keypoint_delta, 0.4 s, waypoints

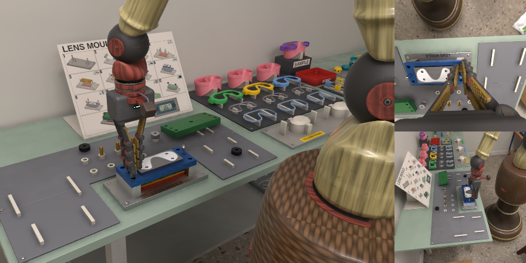R -127 470 746, 0 100 0, -80 0 -60, 8. Base. Camera 573, 2 46 89, 100 -4 0

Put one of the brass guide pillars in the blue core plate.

R500514501495499494508499504 B500500500
